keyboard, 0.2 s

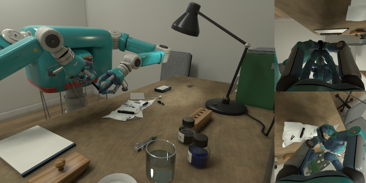R -193 176 676, 38 78 50, 47 -63 62, 7, tips 0 0 124, 19 0 91, 0 20 91, -19 0 91. L -156 224 716, -61 48 -63, 75 61 -26, 11, tips 0 12 121, 12 0 121, 0 -12 121, -12 0 121. Camera 315, 0 31 95, 100 1 0

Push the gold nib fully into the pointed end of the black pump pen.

R> a2 w1 x1 L> x11 ring 0 0 1
